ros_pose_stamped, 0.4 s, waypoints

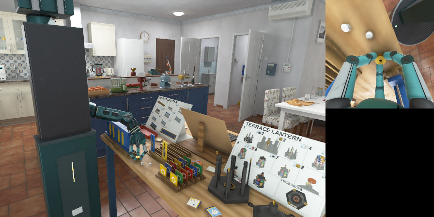R -133 -372 17, -1 0 -100, 89 47 0, 21, tips 0 -17 152, 17 10 152, -17 10 152. Base. Camera -1031 190 589, 74 -62 -25, -64 -77 2
pose: {position: {x: -0.1330, y: -0.3720, z: 0.0173}, orientation: {x: -0.517, y: -0.856, z: 0.001, w: 0.003}}
gripper: {position: 0.0207}
thumb: {thumb_x: 0.0000, thumb_y: -0.0169, thumb_z: 0.1525}
index: {index_x: 0.0169, index_y: 0.0097, index_z: 0.1521}
middle: {middle_x: -0.0169, middle_y: 0.0098, middle_z: 0.1519}
base: {forward: 0.0000, left: 0.0000, turn_left: 0.000}

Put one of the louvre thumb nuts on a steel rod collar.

pose: {position: {x: -0.1316, y: -0.3725, z: 0.1711}, orientation: {x: -0.505, y: -0.863, z: -0.003, w: 0.002}}
gripper: {position: 0.0057}
thumb: {thumb_x: 0.0000, thumb_y: -0.0081, thumb_z: 0.1488}
index: {index_x: 0.0057, index_y: 0.0032, index_z: 0.1466}
middle: {middle_x: -0.0065, middle_y: 0.0041, middle_z: 0.1472}
base: {forward: -0.0001, left: 0.0000, turn_left: 0.001}
